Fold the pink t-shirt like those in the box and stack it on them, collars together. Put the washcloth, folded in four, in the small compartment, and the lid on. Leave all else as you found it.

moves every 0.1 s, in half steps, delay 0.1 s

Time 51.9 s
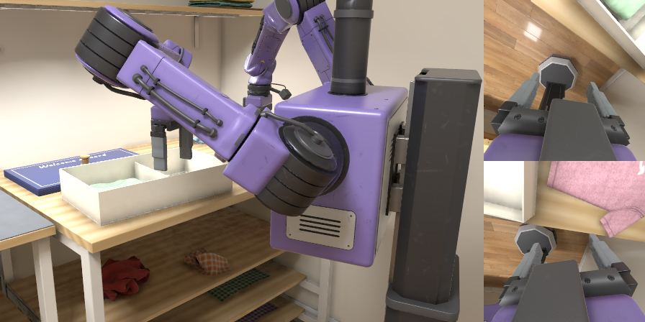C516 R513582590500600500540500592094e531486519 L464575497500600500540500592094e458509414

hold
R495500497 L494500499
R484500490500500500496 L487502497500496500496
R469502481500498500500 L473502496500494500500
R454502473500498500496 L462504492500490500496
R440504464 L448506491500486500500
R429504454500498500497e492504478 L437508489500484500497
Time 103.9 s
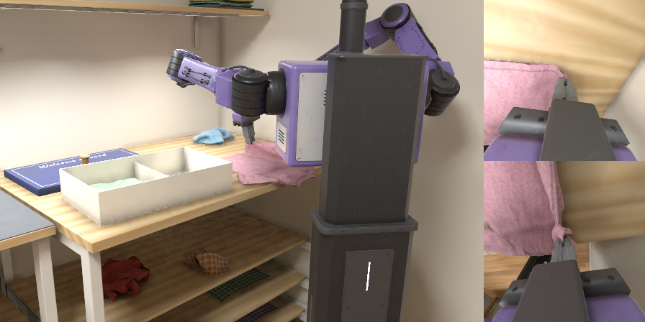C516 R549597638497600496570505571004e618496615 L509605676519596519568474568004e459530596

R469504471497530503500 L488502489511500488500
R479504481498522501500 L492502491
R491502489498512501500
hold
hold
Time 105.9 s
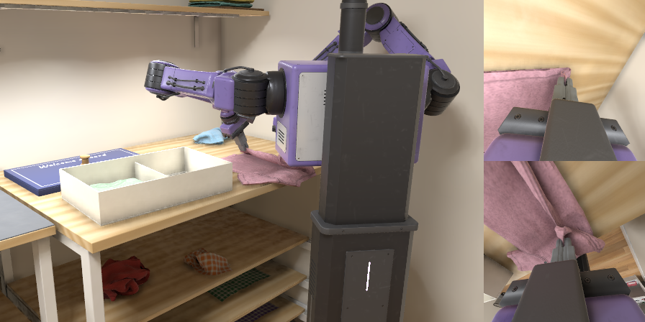C516 R537606625493600493594509532004e602496610 L503609670534588534561452562004e445537582

R494528492500506500500 L497514497
R496522495 L499512498
R497518497 L499508498502500499500
L500506500
hold
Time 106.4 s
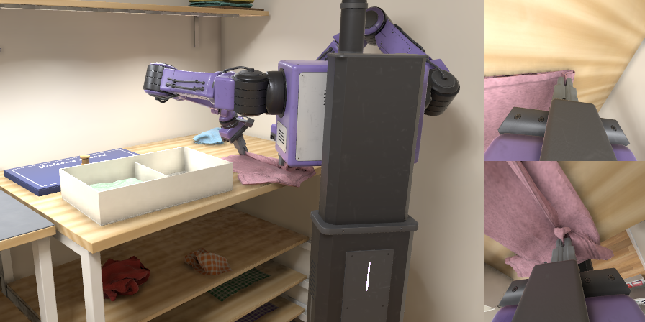C516 R536612624493599493596509528004e599499611 L503612669535587536561450562004e444538581

hold
hold
R497500497500500500510 L497498497500500500510
R493500495500502500517 L495498494500500500516
R486498493 L491496489
R482496491498502501508 L487494485498500501505
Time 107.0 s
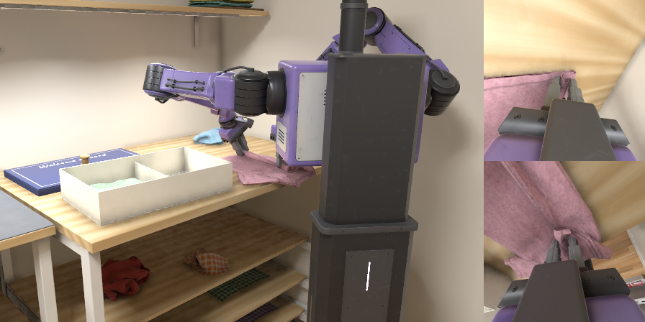C516 R536612624493599493596509528021e598499610 L502613669535586536561450562020e444538580

R482492491 L482490481
R484486493500500500506 L481486480498500501503
R485480494 L481484480498500501500
R486476496 L478480479497500503500
R492474496 L478478479494500508500
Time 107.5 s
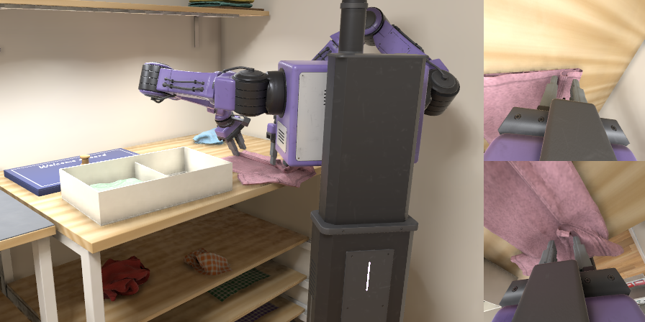C516 R532610622493599493596509527035e596499609 L499610665535587535561451562028e441538576

R496474498 L479476481490500510500
R497472500 L482474481487500513500
R497472500498500501503 L483472483487500513503
R497470500e514492501 L485472484489500512500
R497468500e516492500 L486470486489500512500
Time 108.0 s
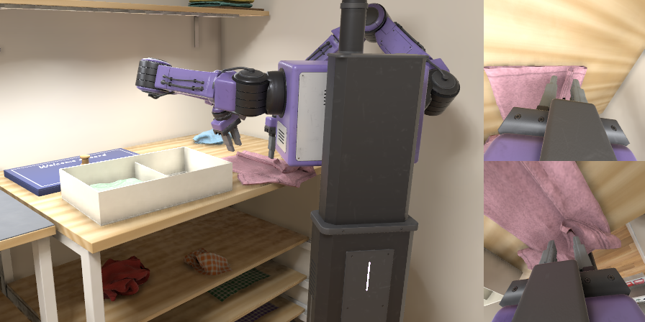C516 R531604622493599493596509527038e597497608 L495605661529591529564459565031e440534573

R500468500 L486470486489500512500
R500468500 L489468486489500512500
R500470500 L491470489489500509500
R500474500 L494474492491502508500
R500478500 L495480497492502506500
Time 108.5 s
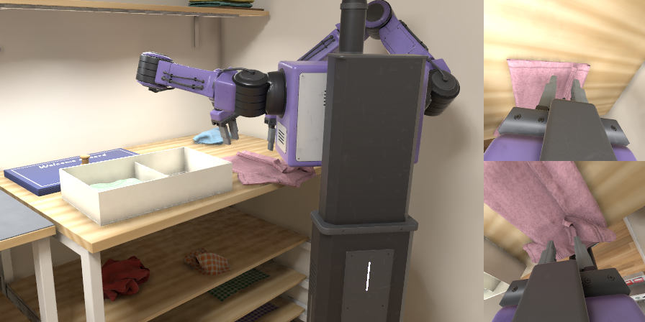C516 R530598622492599492596510527038e600494607 L492599658521595522567470568031e441530573

R500484500 L496484498
L499492498498500504500
hold
hold
hold
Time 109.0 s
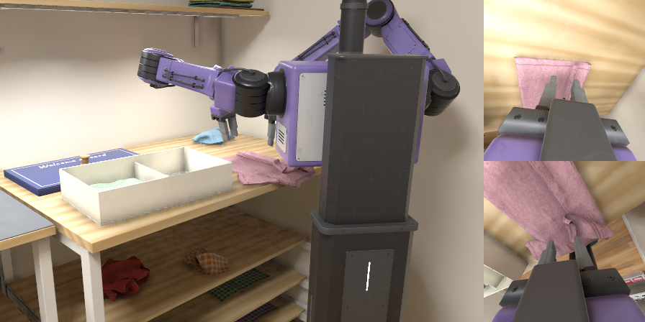C516 R530594622492599492596510527038e601493606 L491596657518597518568474568031e442528574

R500500500
L504498502 B500500501
R499500498 L505498503 B500500504
R495500497500498500500 L507498505500502500500 B500500507
R492500496 L507500505 B500500510
R491500495500496500500 L511500507 B500500512
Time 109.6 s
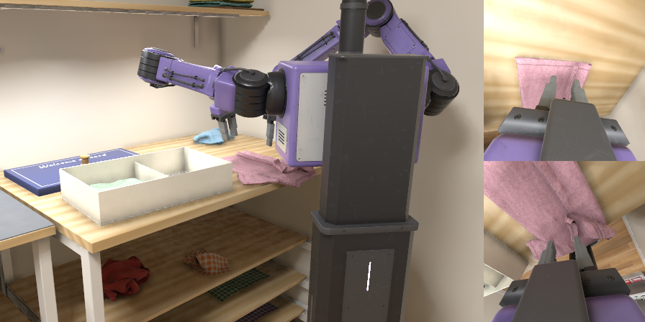C516 R529594621492599492595510529038e601493607 L490596657518597519568474569031e442528574

R491500495 L515500509500504500500 B500500515
R492500496500496500500 L521500514500506500500 B500500517
R492500496 L528500516500506500500 B500500519
R492500496 L532500520499506498500 B500500520
R493500495500498500500 L536500522500508500500 B500500522
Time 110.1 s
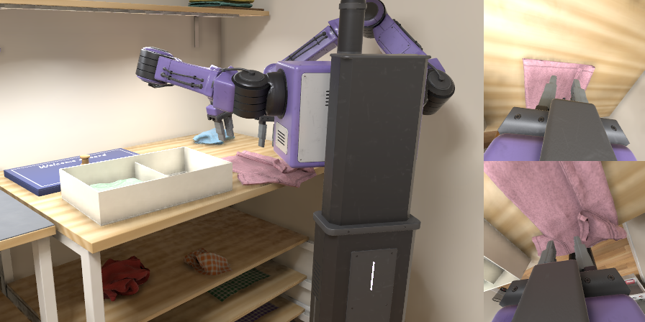C516 R522594618493599492593510536038e595494608 L487596655517597519566475571031e442527571

R495500497 L539500525500510500500 B499500523
R495500497500498500500 L541500526500510500500 B499500524
L546500527500510500500 B500500525
R497498497500498500500 L547498529502510499500 B500500525
L548500530502512499500 B500500524
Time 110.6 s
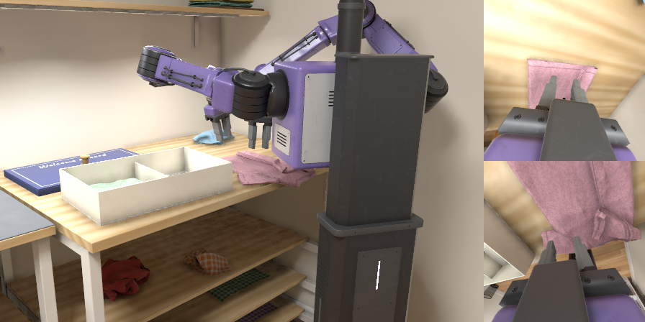C516 R514594612494599491589509545038e588494610 L485596654517597519565475572031e443526568

R500500500 L549500532502512499500 B499500524
L551500531500512500500 B500500523
R503500500 L549500532500512500500 B500500522
R504500502 L547498532500510500500 B500500520
R504500505500502500500 L545500530500510500500 B499500518
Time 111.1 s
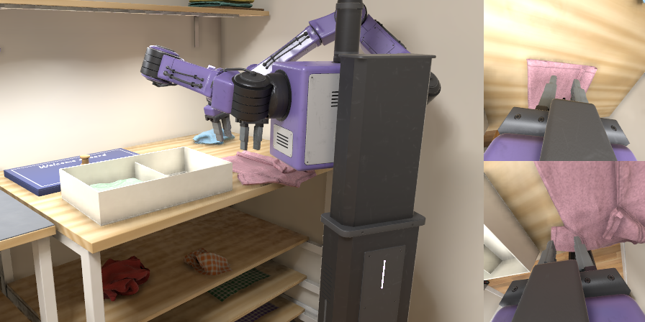C516 R507594607495599490584509553038e581494611 L486596654517597519565474571031e446526567

R505500503 L543500527500510500500 B499500517
R505498503 L540498524501508502500 B500500515
R505500503500502500500 L535498521502508499500 B500500513
R505500506500504500500 L532500520502508499500 B500500509
R508500506 L528500518500506500500 B500500507
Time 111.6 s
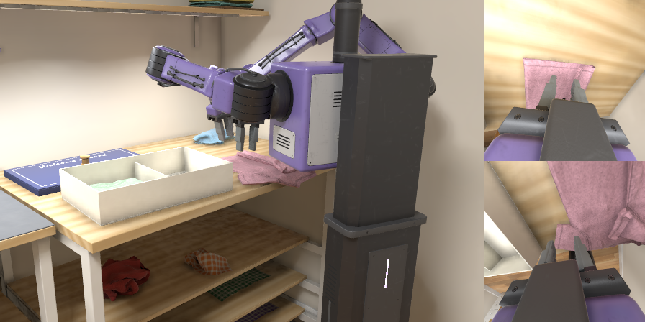C516 R504594605495599490582509556038e577494612 L487596655518597519566474570031e450526567

R508498506500504500500 L524500514500506500500
R509500508 L519500510
R509500508 L515500509500504500500
R507500505500502500500 L511500507
R505500503
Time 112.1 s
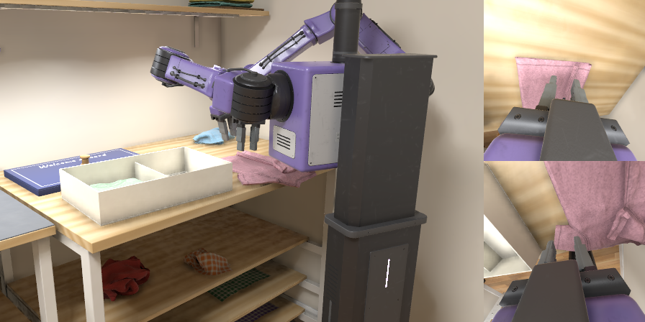C516 R505594606495599490583509555038e578493612 L491596657518597518568474569031e452527570

L504500502
hold
hold
hold
Re503506510
Re512520534
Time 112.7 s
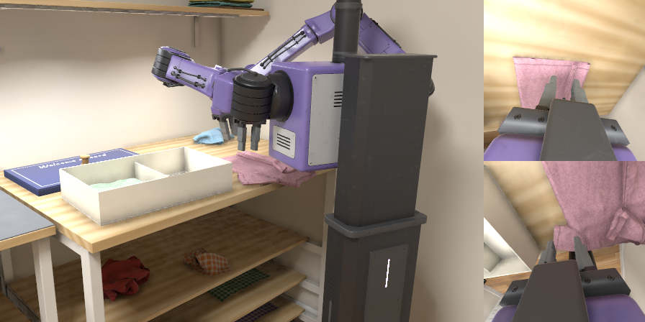C516 R506594606495599490583509555038e578493612 L492596658518597518568474568031e453527571

Re520536559
Re523552572
Re525562575
Re523570572
Re522578568
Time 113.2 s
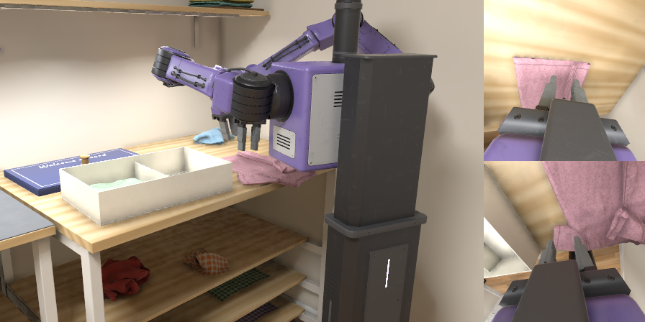C516 R506594606495599490583509555038e582500623 L492596658518597518568474568031e453527571

Re519586562
R502504499500502500500e515576547 L497502497
R500508497502504499500e505548525 L494506492497500503500
R500514490503508497500e494520505 L486512486494500505500
R499520483503514497500 L478518476492500509500
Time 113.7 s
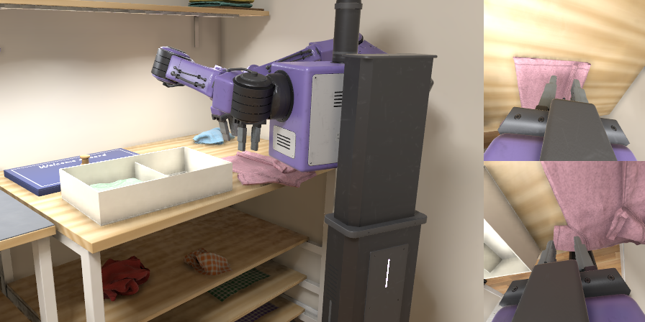C516 R506595606495599490584509554038e585516635 L491596658518597518568474568031e453527570

R499526477505518496500 L470524470490500510500
R501534473506522495500 L464530465489498512500
R500538472507524496500 L457534460486498514500
R500540469507526496500 L455536457486498514500
R499538470507526496500e468498477 L457534457486500514500
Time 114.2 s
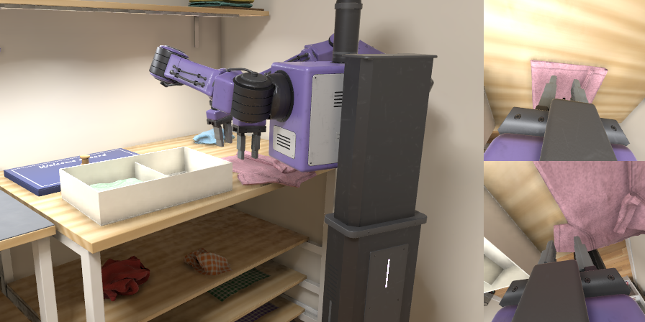C516 R506600602497600494590505544038e581516632 L486601652512599512569484570031e451526569

R500534472506522495500e469506481 L461530462487500513500
R499528477505518496500e476514489 L468526470489500512500
R502522483503514497500 L475520476492500509500
R501516489502510499500 L485514484492500506500
R501508494502506499500 L492506491
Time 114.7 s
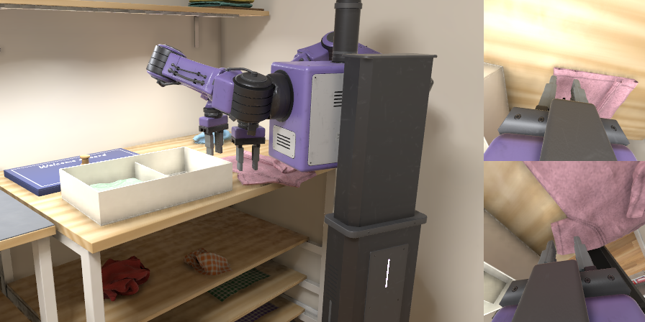C516 R506608596500600499596501528038e575516628 L477608643502600502570498571031e450526567

hold
hold
hold
R503504500 L503506503
R506510501500502500500 L505512503
R508516501500504500500 L505518503501500502500
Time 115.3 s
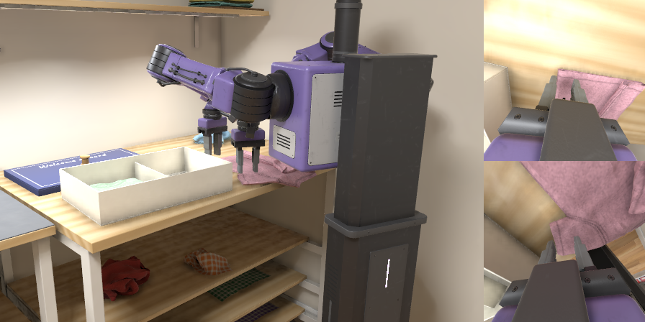C516 R506609595500600500597500525038e574516627 L476609642500600499570500571031e451526568

R508518501 L504518505503498500503
R506518501500504500500 L503518503
R503518500 L501518502
R502518499 L500518500500500500500
R500518500 L500520500
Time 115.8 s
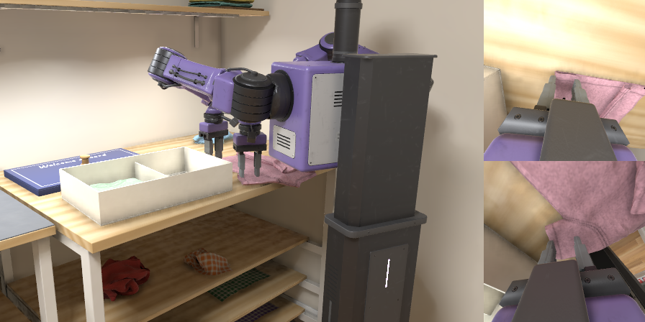C516 R507613595500600500597500523038e573517628 L477613643500600501570500572034e451528569

R500518500e498514504 L500518500
R500518500 L500518500
L500512500500500500497
R501506502 L500506500500500500509
hold
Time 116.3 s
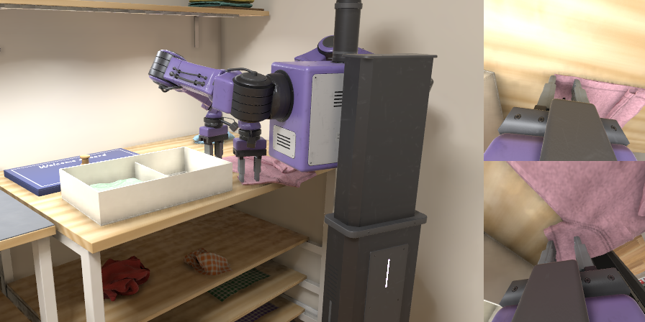C516 R507616595500600500597500522038e572520628 L477616643500600501570500572031e451530569

hold
L500506500
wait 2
R503504500500500500494 L501506502498500501495
R506502501500500500490 L503504503498500501490
R507502502 L503504503
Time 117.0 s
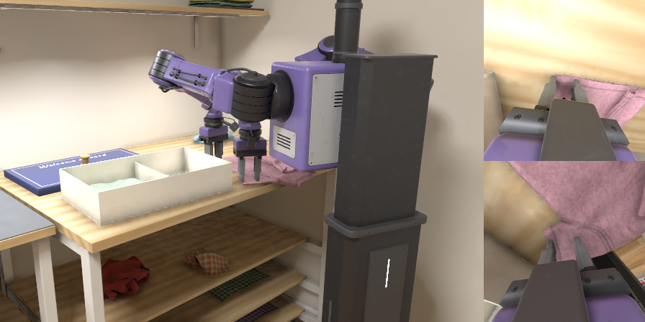C516 R507616595500600500597500522033e573520628 L477616643500600501570499572030e451530570

R508502504500500500494 L503504503500500500497
R508504504 L505506503
R508504504500500500496 L505506503500500500496
R507502502 L507504505
R508502504499500498495 L504504505498500501496
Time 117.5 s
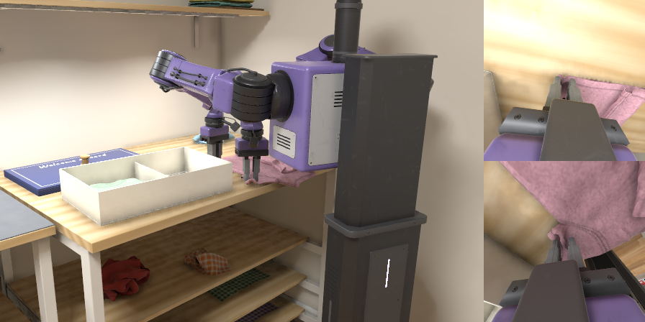C516 R508616596499600500597501522018e574519629 L477616644500600501569499572016e452530570

R508502504 L504506505
R508504504500500497496 L504506505500500500497
R507504502502500499500 L505506503
R507504502500500500495 L505504503499502498495
R507504502500500500495 L504506505
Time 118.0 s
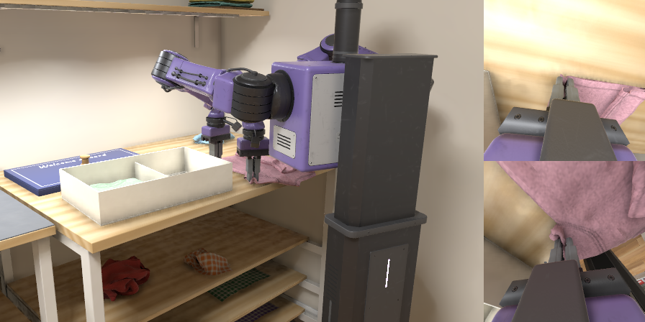C516 R510616596500600500598500522010e574518629 L478616645499600501569500572009e453530571

R508504504 L504506505
R507504502 L504506505500500500500
hold
R503504500499500498490
hold
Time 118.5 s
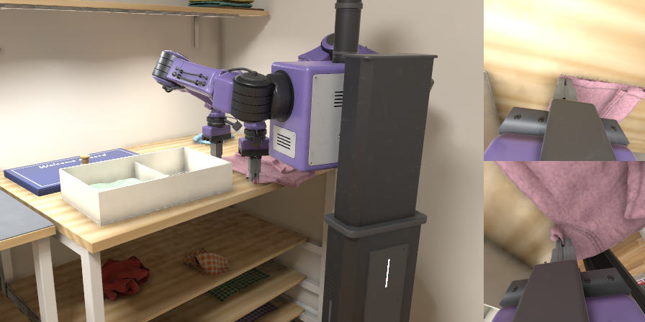C516 R511616596499600500598501522004e575518629 L479616646500600501570500572003e453530572

hold
R501504502500500500500
hold
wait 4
R501498502500498500500 L502502499
R501490502500494500500 L502498499
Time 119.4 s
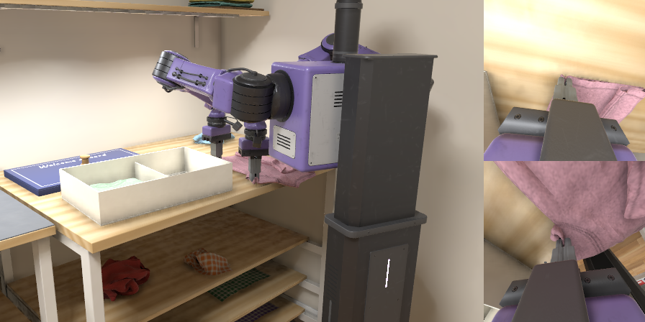C516 R511616596499600500598501522004e575518629 L479616646500600501570500572003e453530572

R504480502500492500500e511496507 L501490502498500501500
R504470502500488500500 L501484502
R508462506498484501500 L504476502497500503500
R510456510498480501500 L505474503497500503500
R514454514497476503500 L507472505495500504500
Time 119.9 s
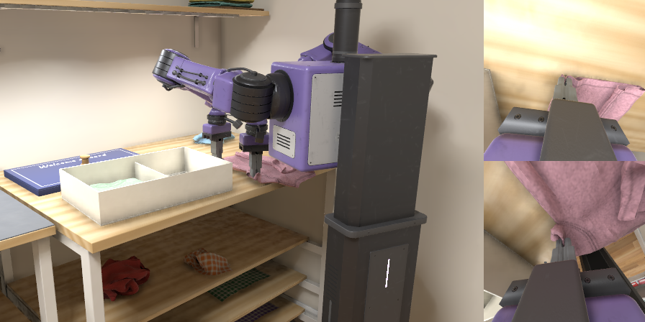C516 R512612597499600500596501528004e578516631 L479614646499600500570501572002e454529572

R518456516497474503500 L506474508494500505500
R522462521495472504500e549496525 L509476508494500508500
R526466525497472503500e551504528 L510480510494500508500
R527470527497470505500 L510482510494500508500
R526474525497470505500 L510484510492500506500
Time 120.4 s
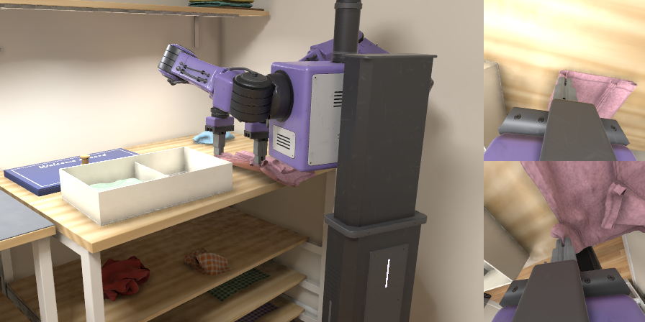C516 R516603601497600497589504546004e587514635 L481608647495600496570507571002e457526575

R517484517498478504500 L507490505494500505500
hold
L500500500
hold
hold
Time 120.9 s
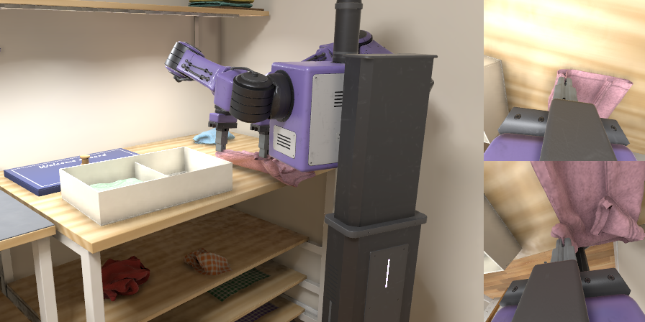C516 R519599604495600495581507558004e594515639 L482606648492599492569511571002e461525578

hold
R502500499
Re492464481
Re483428457
Re474402433
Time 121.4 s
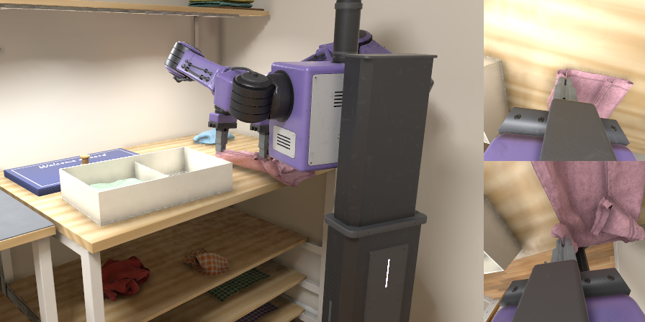C516 R519599604495600495581507558004e593514638 L482607649492599492569511571002e461525578

Re471402420
Re469412414
Re468424410
Re467434408
Re467446408
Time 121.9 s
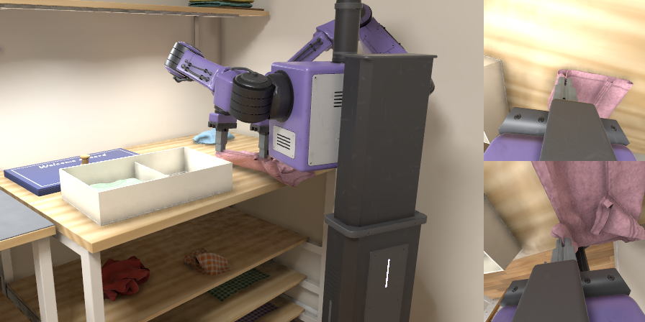C516 R519599604495600495581507558004e587494622 L482607648492599492569511571002e461525578

Re467456408
Re470468416
hold
hold
hold
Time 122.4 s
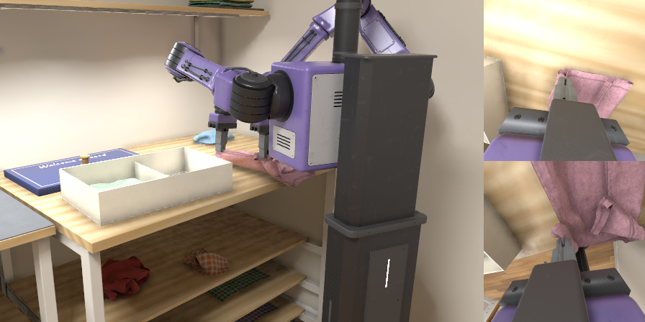C516 R519599604495600495581507558004e581485604 L482607648492599492569511571002e461525578

hold
hold
hold
R509494508500488503500 L503496503497500503500
R518490519498476504500 L505494506494500505500
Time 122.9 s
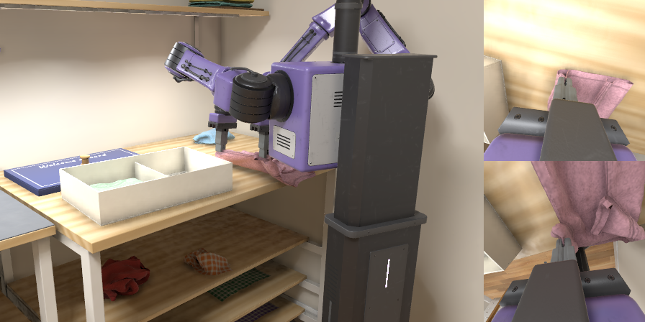C516 R519599604495600495581507558004e581485603 L482607648492599492569511571002e461525578

R527488527497468505500 L509492511492500506500
R528492528495468507500 L512494511492500509500
R528496528498466507500 L512496511492500509500
R526500525498466507500 L510500510492500509500
R527502524499466508500 L510502510494500508500
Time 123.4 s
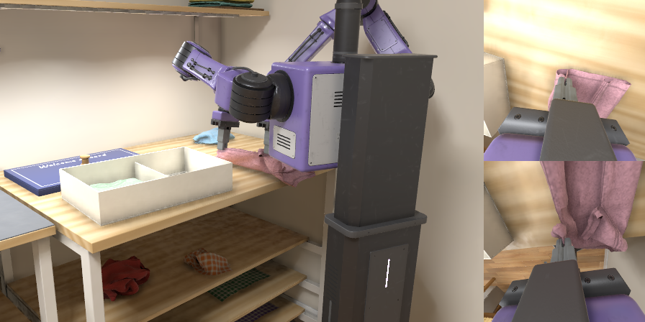C516 R523598608492599492569511571004e589485611 L483605650488598488569517571002e466524582

R527502527499468508500 L510502510494500508500
R528506528499468508500 L509504511492502509500
R528508528498466507500 L510504510491500508500
R527518527499466506500 L510510510491500508500
R527526527501468507500 L510514510494500508500
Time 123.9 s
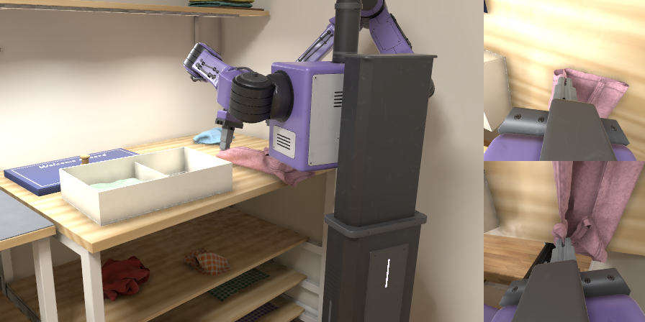C516 R529598614489599489549515586004e598487620 L485606652482597482568526569002e474526586

R523534522501474507500 L509520508494500508500
R521538519501476507500 L509522508495500507500
R516538513499482506500 L505522506
R510536510501488504500 L504522505497500503500
R504530505500492503500 L500518503
